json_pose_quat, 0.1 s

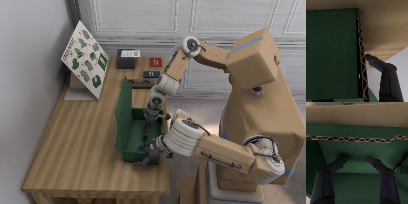R 460 -40 839, 21 1 -98, 0 100 1, 46, tips 0 -31 146, 0 32 147. L 478 122 849, 67 -1 -74, 1 100 -1, 50, tips 0 28 146, 0 -38 147. Base. Camera 352 833 1825, 6 -74 -67, -100 -9 1
{"right": {"position": [0.460, -0.040, 0.839], "rotation": [0.108, 0.000, 0.994, 0.006], "gripper": 0.046, "thumb": [0.000, -0.031, 0.146], "index": [0.000, 0.032, 0.147]}, "left": {"position": [0.478, 0.122, 0.849], "rotation": [0.358, 0.004, 0.934, -0.005], "gripper": 0.050, "thumb": [0.000, 0.028, 0.146], "index": [0.000, -0.038, 0.147]}, "base": [0.000, 0.000, 0.000]}

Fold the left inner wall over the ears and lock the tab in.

{"right": {"position": [0.460, -0.041, 0.831], "rotation": [0.105, 0.000, 0.994, 0.006], "gripper": 0.059, "thumb": [0.000, -0.039, 0.148], "index": [0.000, 0.037, 0.148]}, "left": {"position": [0.478, 0.123, 0.843], "rotation": [0.356, 0.006, 0.935, -0.002], "gripper": 0.046, "thumb": [0.000, 0.026, 0.146], "index": [0.000, -0.035, 0.146]}}
